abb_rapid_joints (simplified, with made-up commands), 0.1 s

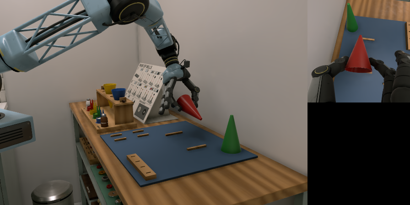R joints 53 62 66 90 -80 93 -127, 716 -322 144, -21 -48 -85, -91 42 -2, 52, tips 0 -39 176, 30 107 170, 0 37 178, -30 104 173. Torso joints 525. Base. Camera -261 -901 411, 78 59 -22, 60 -80 -4
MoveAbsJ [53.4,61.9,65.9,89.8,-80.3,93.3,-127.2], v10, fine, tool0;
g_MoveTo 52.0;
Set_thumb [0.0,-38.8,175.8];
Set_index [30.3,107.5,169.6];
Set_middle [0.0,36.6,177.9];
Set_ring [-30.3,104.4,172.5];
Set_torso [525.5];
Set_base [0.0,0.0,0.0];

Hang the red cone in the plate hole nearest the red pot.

MoveAbsJ [55.7,58.6,71.1,87.8,-74.6,95.1,-129.7], v400, fine, tool0;
g_MoveTo 37.5;
Set_thumb [0.0,-26.8,172.8];
Set_index [30.3,99.5,174.6];
Set_middle [0.0,17.7,173.6];
Set_ring [-30.3,108.5,169.4];
